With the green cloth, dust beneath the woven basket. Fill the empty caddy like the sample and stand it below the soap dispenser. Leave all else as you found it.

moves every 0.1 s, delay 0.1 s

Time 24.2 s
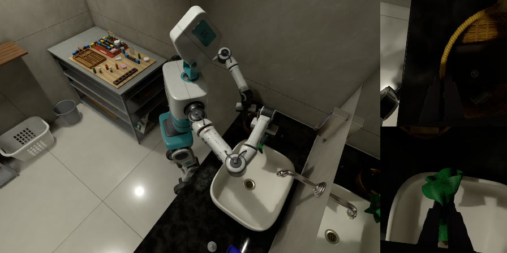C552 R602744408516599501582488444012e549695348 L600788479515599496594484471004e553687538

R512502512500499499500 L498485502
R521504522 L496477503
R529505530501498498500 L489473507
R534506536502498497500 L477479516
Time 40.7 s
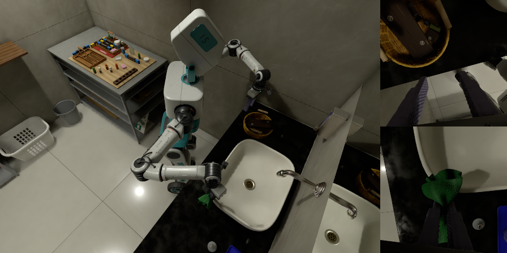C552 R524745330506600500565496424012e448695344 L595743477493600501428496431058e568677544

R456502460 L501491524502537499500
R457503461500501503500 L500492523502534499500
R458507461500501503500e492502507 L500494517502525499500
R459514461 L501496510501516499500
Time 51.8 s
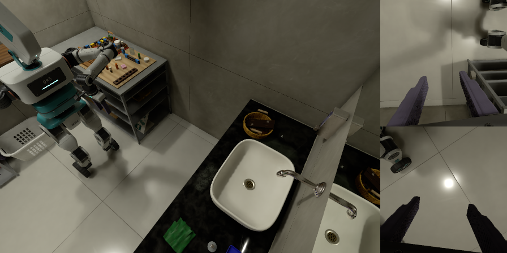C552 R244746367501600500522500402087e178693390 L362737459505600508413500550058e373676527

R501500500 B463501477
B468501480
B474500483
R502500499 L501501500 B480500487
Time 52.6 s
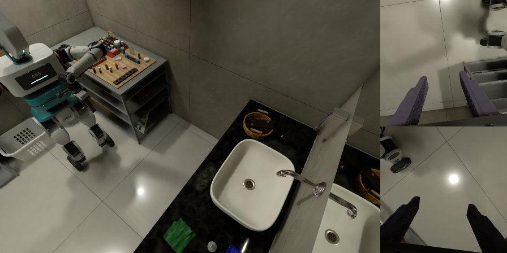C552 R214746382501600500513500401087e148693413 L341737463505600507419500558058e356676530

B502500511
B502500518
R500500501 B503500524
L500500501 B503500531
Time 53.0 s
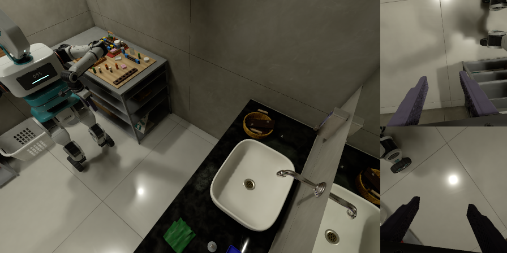C552 R220746380500600500517500401087e151693410 L343738466505600508416500555058e356676533

R501500500 B504500538
R501500500 L501500501 B505500544
B505501550
B506501556
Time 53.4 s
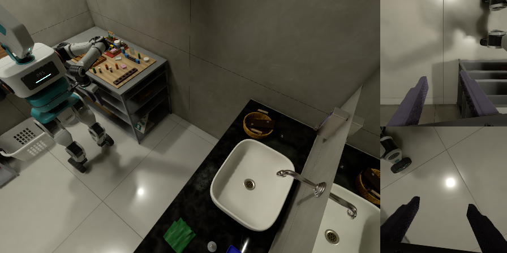C552 R239746378500600500529500404087e165693400 L350738478504600508410500544058e355676545

B507500561
R501500500 B507500565
R501500500500499500500 L500500500 B507501569
B508501573
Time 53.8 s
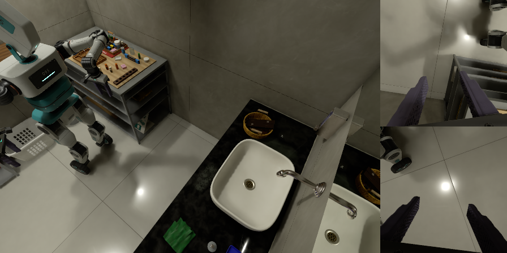C552 R268747379500600501547501412087e190693387 L358738499502600509403500526058e350676565

B508500576
B509500579
B509501581
B509501582
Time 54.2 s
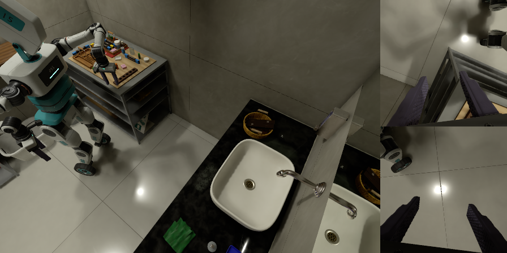C552 R302746388500600501567501426087e225693378 L362737526500600509400500502058e339676588

B509501582
R500500500 B509501583
B509501582
B509500581
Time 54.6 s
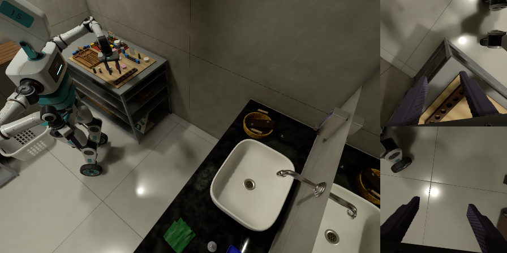C552 R336746407500600501583501445087e264693377 L359738555498600509403500477058e321676609

B508500579
B508501576
B508501573
B508500570
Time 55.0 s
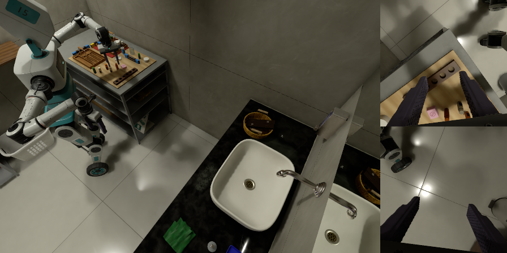C552 R363746431500600500594501466087e300693385 L349737581496600508411500455058e299676624

B507500566
B507501561
B506501555
B505500550
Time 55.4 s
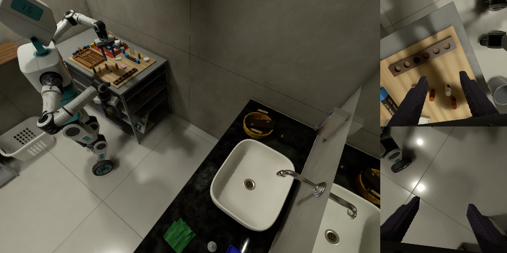C552 R380746456499600500599501486087e328693399 L337738600494600507422500438058e278676632

R500500499 B505500545
B504500538
B503500531
R499500499 B503500525
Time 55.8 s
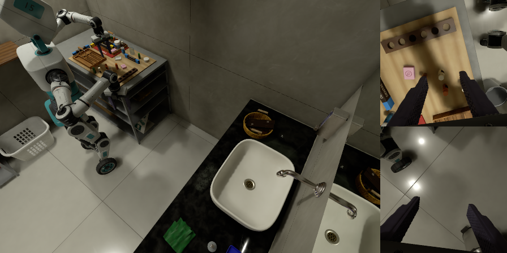C552 R388746474499600500600501499087e345693411 L327738611493600506430500428058e263676636

L501500499 B502500518
R500500499500501500500 B501500511
hold
hold
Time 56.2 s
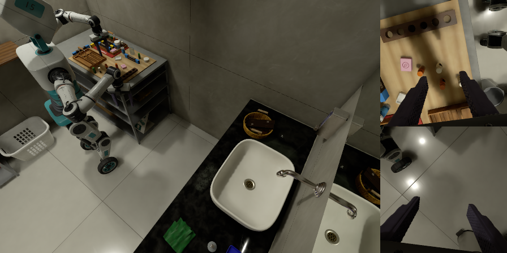C552 R390746480500600500600500503087e352693417 L323738614493600506434500425058e257676636

hold
hold
L500499500
L501493499500503500500
L504487497500507500503
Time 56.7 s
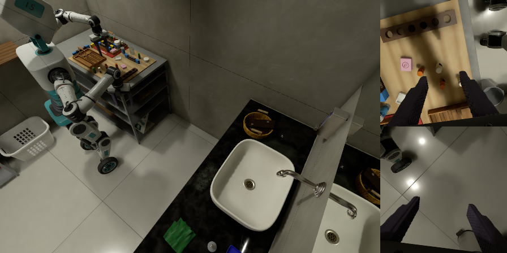C552 R390746480500600500600500502087e352693417 L323738614493600506434500425058e257676636

L509487493499517499500
L514490488498528499505
L517494486498535499500
L518496485498537499500
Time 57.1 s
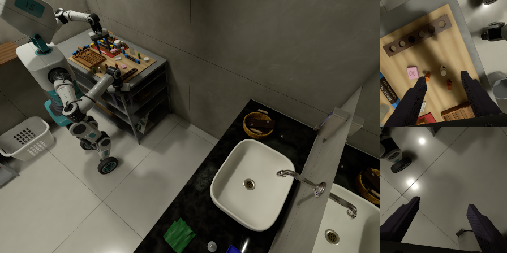C552 R390746480500600500600500502087e352693417 L326732611496600506417500444063e260675634

L518499485498537499500
L518501484498537499500
L517505484498537500500
L517509484497537500503
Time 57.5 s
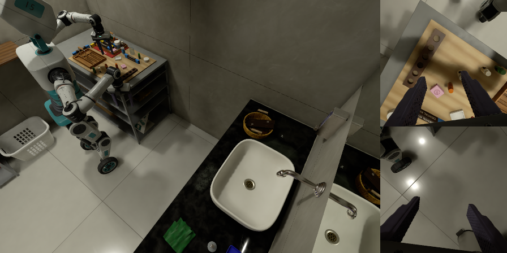C552 R390746480500600500600500503087e352693417 L334732604500600504400500498063e267677631

L517521485497537500500
L516533486498534500500
L510546491499522500500e510522498
L505555496500510500500e504525502
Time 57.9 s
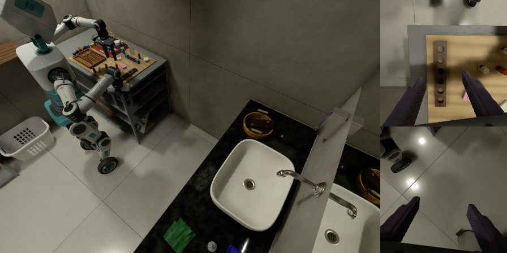C552 R390746480500600500600500503087e352693417 L342741597500600500413500550066e274684628

L501559499500504500500e502528503
L500559500
L500556500
L500551500
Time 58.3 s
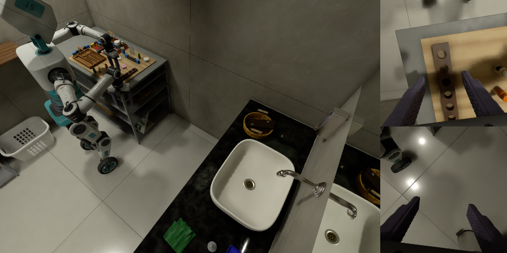C552 R390746480500600500600500503087e352693417 L343766596500600500419500559066e275696629

L500538500
L500524500
L500511500
hold
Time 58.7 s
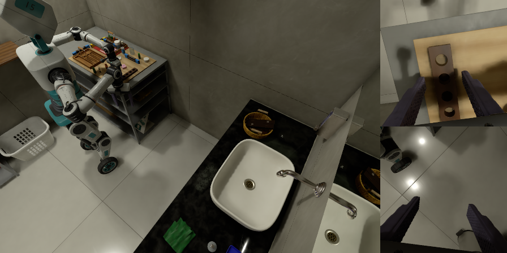C552 R390746480500600500600500502087e352693417 L343783596500600500419500558066e276704628

hold
hold
hold
L500507501
L500514501
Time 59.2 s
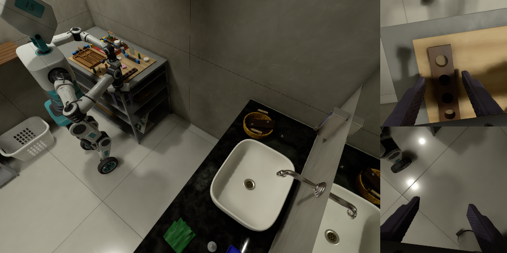C552 R390746480500600500600500503087e352693417 L343784596500600500419500558066e276705628

L500518500
L500516500
L500510500
L500503500
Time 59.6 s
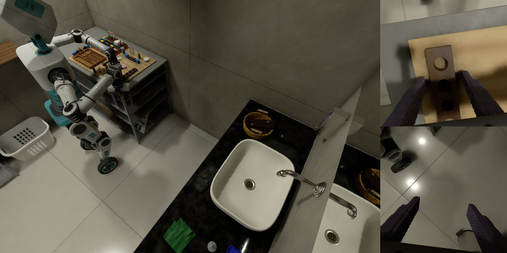C552 R390746480500600500600500503087e352693417 L343791597500600500419500558066e276708628

hold
L500500500500500500468
hold
hold
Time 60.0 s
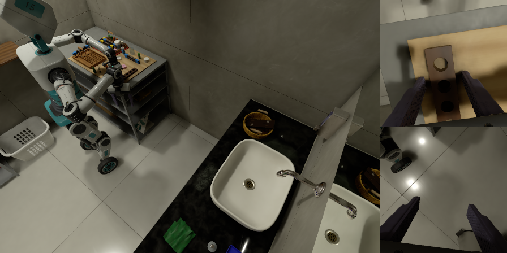C552 R390746480500600500600500503087e352693417 L343792597500600500419500558066e276709628

hold
hold
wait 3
L500492500
L500482500
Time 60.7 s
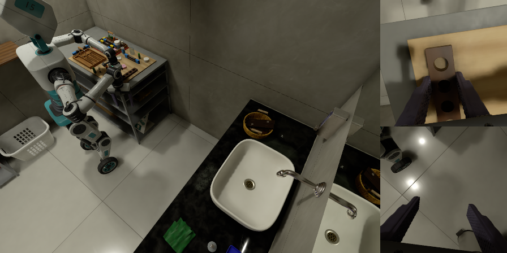C552 R390746480500600500600500503087e352693417 L343792597500600500419500558043e276709627

L500466500
L500454500
L500446501
L499443500
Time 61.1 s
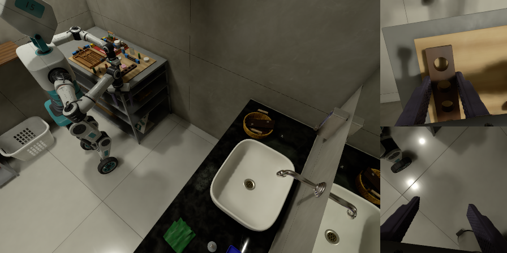C552 R390746480500600500600500503087e352693417 L343778597500600500419500558043e275702629

L497443501500498500500
L492447505500495500500
L476465516500488500500
L460483526501480500500
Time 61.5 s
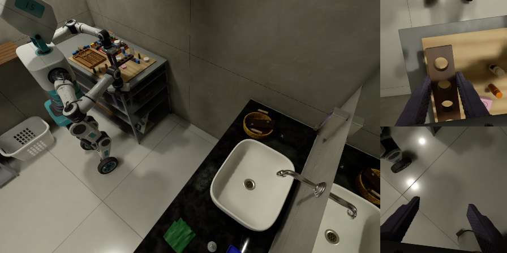C552 R390746480500600500600500503087e352693417 L341753597500600500417501555043e273690630

L452495530501476500500
L451499531501475501500e449495523
L450501531500474501500
L450501531501474501500
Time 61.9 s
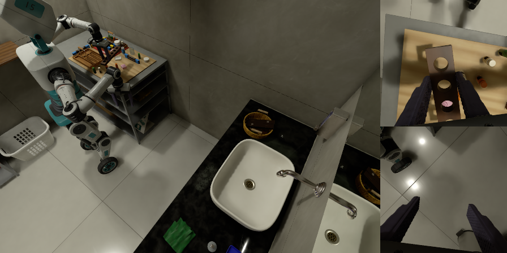C552 R390746480500600500600500503087e352693417 L322749610501600501403501525043e253687640

L450501531501475501500
L450500531501475501500
L450501530501474501500
L451501530501474501500
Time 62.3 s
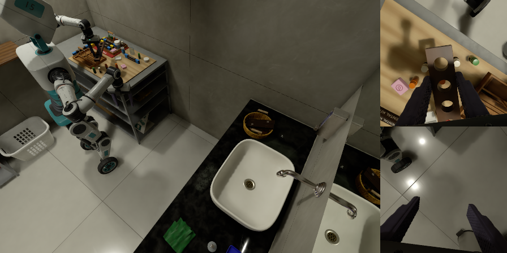C552 R390746480499600500600501503087e351693417 L300749623500600502401501486043e229688646

L451500531501475501500
L451500531501475501500
L450500531501475502500
L451501530501475502500
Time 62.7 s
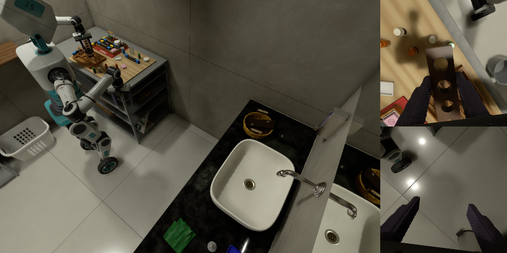C552 R390746480500600500600500503087e351693417 L278749637499600503414501449043e205692643

L453506529501476501500
L458516526501479501500
L473534516501487501500
L490549507501495501500
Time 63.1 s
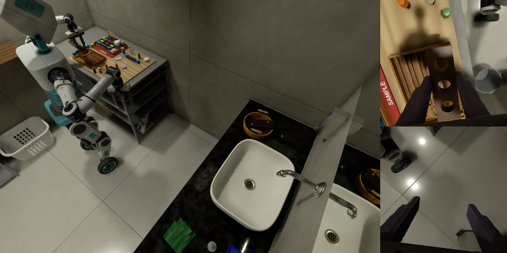C552 R390746480500600500600500503087e351693417 L258753649496600503438500422043e187696636

L499554501
L501550500
L500537500e502502502
L500522500
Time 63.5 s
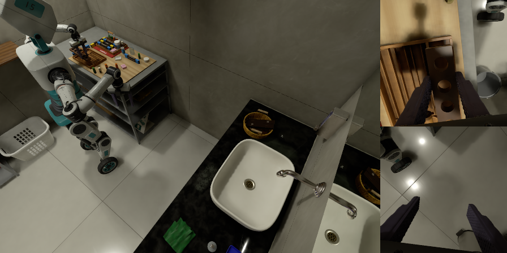C552 R390746480500600500600500503087e351693417 L255775651495600503442500419043e185700635

L501510499
L500503499
hold
hold
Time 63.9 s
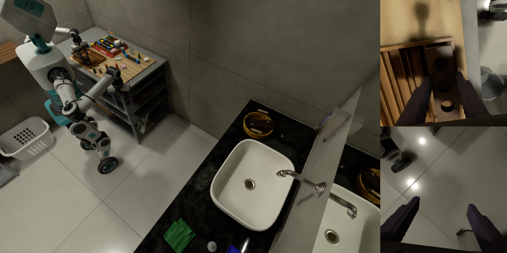C552 R390746480500600500600500503087e351692417 L255781651496600503442500419043e185700635

hold
L501503500500499500500
L502507500
L501508500
L500507499
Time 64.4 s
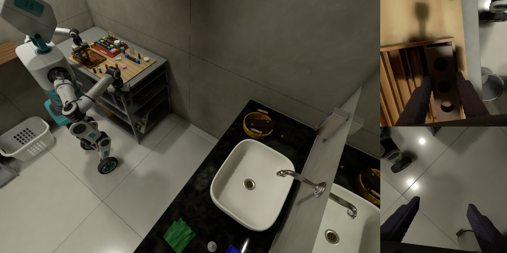C552 R390746480500600500600500503087e351692417 L255782651496600503442500418043e186700635

L501506499
L503505499
L502504499499500499500
L500503500498500497500
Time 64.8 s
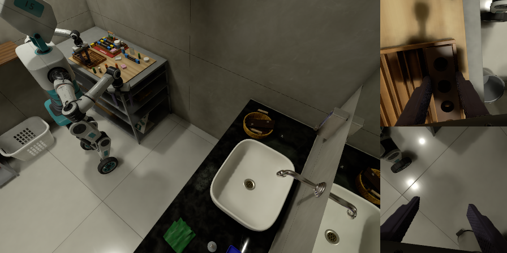C552 R390746480500600500600500503087e351692417 L256785651496600503442500418043e187701636

L499502500498500497500
L499502500498500498500
L500502501499500499500
hold
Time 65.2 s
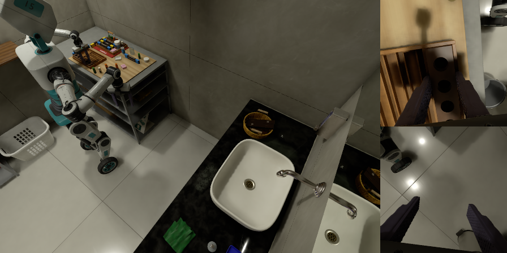C552 R390746480500600500600500503087e351692417 L256786651499600500442500418043e185701635

L500500500
hold
L500500500500500500510
hold
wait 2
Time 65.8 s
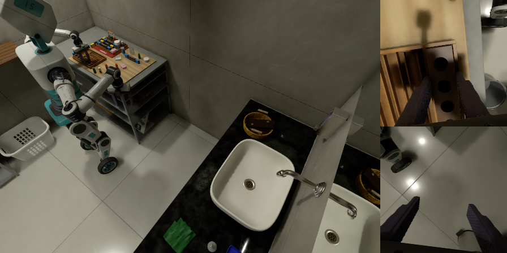C552 R390746480500600500600500503087e351692417 L256787651500600500442500418045e185701635

hold
hold
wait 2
L501492500
L505483502500502500495
